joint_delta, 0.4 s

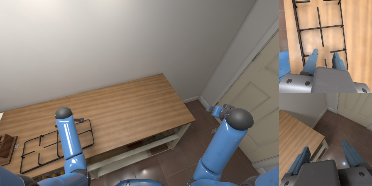R joints 28 2 143 0 -105 0, 439 -406 359, 57 -30 -77, -47 -88 0, 86. L joints 26 6 102 -20 -97 66, 430 473 153, 0 39 -92, 99 10 4, 40. Torso joints 839. Base. Head 0 50. Camera 107 0 911, 64 0 -77, 0 -100 0

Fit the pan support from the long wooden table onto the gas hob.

L555558370506507610500 B500500500 E501500
